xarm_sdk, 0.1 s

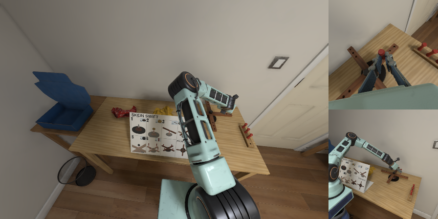R 646 -264 149, 56 -37 -74, -53 -85 2, 14. Base. Camera -1 144 779, 68 8 -72, 11 -99 0
arm.set_servo_cartesian([646.4, -264.1, 149.1, 178.5, -42.3, -30.7])
arm.set_gripper_position(83)
base.move(0.0, 0.0, 0.0)

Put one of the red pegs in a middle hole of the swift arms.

arm.set_servo_cartesian([698.3, -233.1, 154.1, 179.4, -42.4, -24.9])
arm.set_gripper_position(2)
base.move(0.2, -0.2, 0.0)
